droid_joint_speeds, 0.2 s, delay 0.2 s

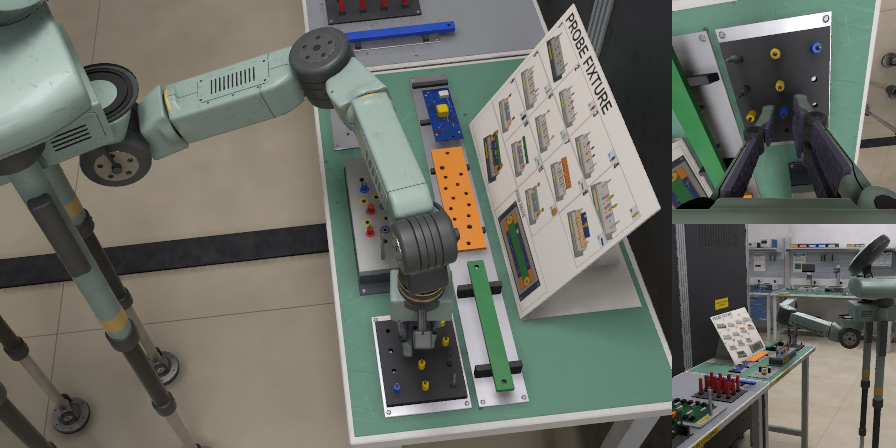R joints 14 105 89 88 75 91 17, 510 -479 857, 0 -1 -100, -87 49 0, 20. Torso joints 571. Camera 201 -952 1918, 23 55 -81, 89 -45 -6

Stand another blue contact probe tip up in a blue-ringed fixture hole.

[0.01, -0.03, 0.02, -0.01, 0.02, -0.01, 0.05, 1.00, 0.000]
